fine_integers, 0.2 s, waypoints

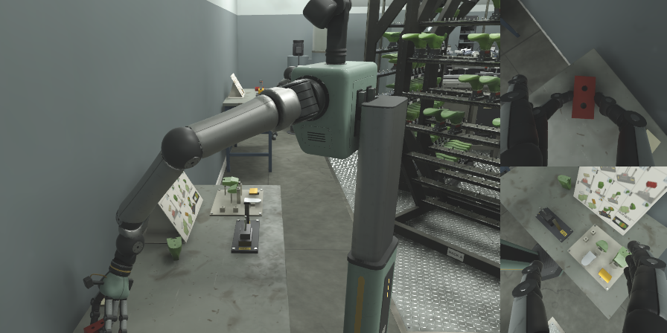R 498 -283 332, 13 61 -78, 98 -20 1, 126, tips 0 -75 145, 23 74 147, 0 74 147, -23 74 147. L 416 703 23, 10 51 -86, 98 -20 -1, 27, tips 0 24 144, 23 -88 140, 0 -21 146, -23 -88 141. Base. Camera -428 1234 773, 52 -79 -32, -84 -54 -1
49751,-28326,33193,-20414,-16651,-7162,12610,0,-7533,14508,2303,7365,14673,0,7365,14673,-2303,7364,14673,41649,70308,2255,-21206,-17276,-5798,2726,0,2395,14438,2303,-8819,14048,0,-2100,14593,-2303,-8782,14055,0,0,0

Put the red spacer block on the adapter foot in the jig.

49749,-28345,33194,-20410,-16646,-7169,12610,0,-7528,14510,2303,7360,14675,0,7360,14675,-2303,7360,14675,41603,69080,4288,-19810,-18852,-5195,1251,0,1250,14043,2303,-8540,14161,0,-404,13994,-2303,-8436,14283,-14,12,-3
